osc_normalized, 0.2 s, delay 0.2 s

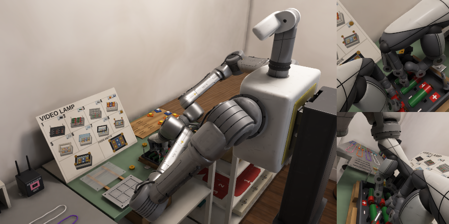R 514 -7 37, 4 45 -89, 41 81 43, 0, tips 22 47 87, 19 52 135, 7 47 80, -11 43 71. L 507 36 25, -3 -5 -100, -99 14 2, 0, tips 17 -40 133, 17 -63 135, 7 -49 68, -11 -47 60. Base. Camera -246 914 830, 56 -70 -45, -78 -63 1

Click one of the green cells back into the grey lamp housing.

[0.004, 0.003, -0.003, 0.000, 0.000, 0.000, 1.00, 0.000, 0.000, 0.000, -0.001, 0.009, 0.001, 0.000, 0.000, 0.000, 0.000, 0.000, 0.000, 0.003, 0.002, 0.013, 0.000, 0.000, 0.000, 1.00, -0.005, 0.006, 0.004, 0.000, 0.000, 0.000, 0.000, 0.000, 0.000, 0.000, 0.000, 0.000, 0.000, 0.000, 0.000]
